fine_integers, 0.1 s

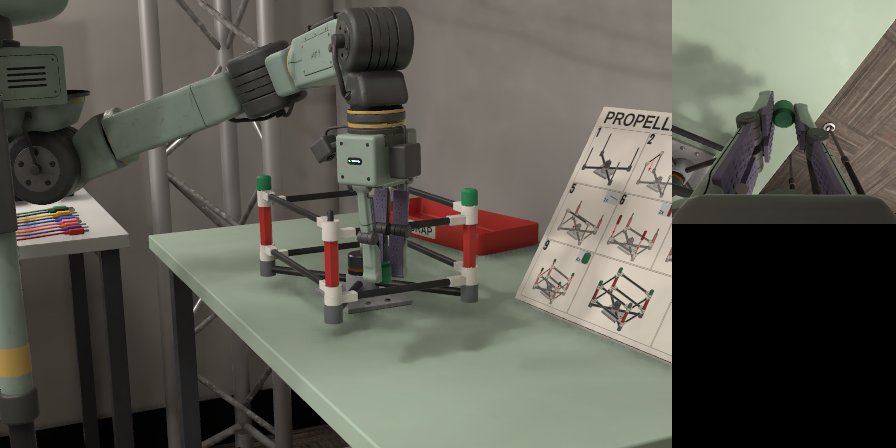R 390 -594 127, 1 -1 -100, -96 -29 0, 20. Base. Camera -239 -1395 389, 57 80 -21, 81 -58 -3
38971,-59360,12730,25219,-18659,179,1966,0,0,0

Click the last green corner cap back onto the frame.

40045,-54917,15430,25246,-18703,-29,17,-4,2,-1
